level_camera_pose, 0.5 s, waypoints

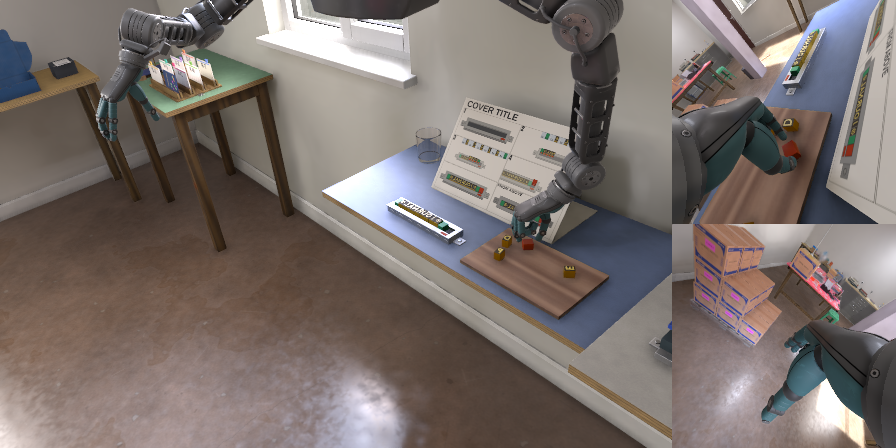R -544 461 1184, 0 100 0, -69 0 -72, 96, tips 15 -12 123, 21 106 124, 4 106 125, -13 107 122. L 374 855 1107, 0 100 0, 99 0 -10, 18, tips 15 -24 124, 15 -70 126, 7 -43 73, -10 -41 66. Base. Camera 891, -8 56 83, 99 14 0
R364615546500600500431500428096t500500500i500500500m500500500r500500500 L593714527500600500599500490018t500500500i500500500m500500500r500500500 B500500500

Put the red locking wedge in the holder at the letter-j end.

L593717527501600500599499490000t500494499i500508499m500499499
